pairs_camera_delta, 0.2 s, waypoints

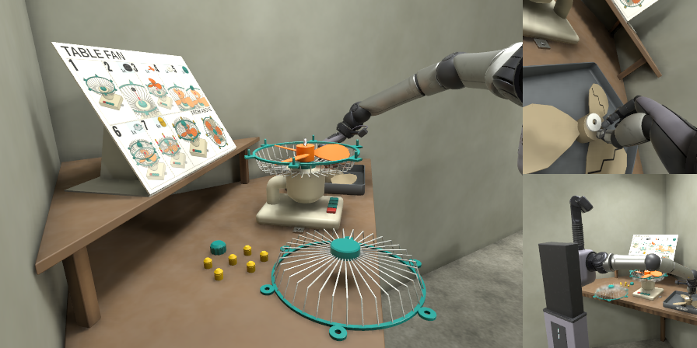R 224 -28 1102, 2 96 27, -99 -2 12, 0, tips 12 31 105, 13 48 105, 5 36 63, -8 34 55. Base. Camera 1096, -4 -96 -27

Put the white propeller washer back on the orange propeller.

position x=-2 y=+2 z=-8 thumb thumb_x=+0 thumb_y=+0 thumb_z=+0 index index_x=+0 index_y=+0 index_z=+0 middle middle_x=+0 middle_y=+0 middle_z=-1 ring ring_x=+0 ring_y=+0 ring_z=+0 | base forward=+0 left=+0 turn_left=+0.0
